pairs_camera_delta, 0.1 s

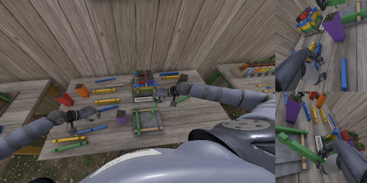R 146 70 667, -1 59 80, -87 -40 28, 9, tips 15 34 124, 23 58 125, 6 58 125, -10 42 56, -22 42 51. L -292 184 634, 5 57 82, -71 60 -37, 22, tips 15 -28 124, 24 -65 125, 7 -65 126, -10 -40 66, -21 -39 59. Base. Camera 700, 0 -58 -82

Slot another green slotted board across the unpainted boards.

R: position x=+0 y=+0 z=+0 rotation rx=+0.0 ry=+0.0 rz=+0.0 grip=-9 thumb thumb_x=+2 thumb_y=+16 thumb_z=-5 index index_x=-2 index_y=-9 index_z=-3 middle middle_x=-1 middle_y=-7 middle_z=-4 ring ring_x=+0 ring_y=-1 ring_z=+1 little little_x=+1 little_y=+0 little_z=+1 | L: position x=+0 y=+0 z=+0 grip=+1 thumb thumb_x=+0 thumb_y=+0 thumb_z=+0 index index_x=+0 index_y=+0 index_z=+0 middle middle_x=+0 middle_y=+0 middle_z=+0 ring ring_x=+0 ring_y=+0 ring_z=-1 little little_x=+0 little_y=+0 little_z=+0 | base forward=+0 left=+0 turn_left=+5.2
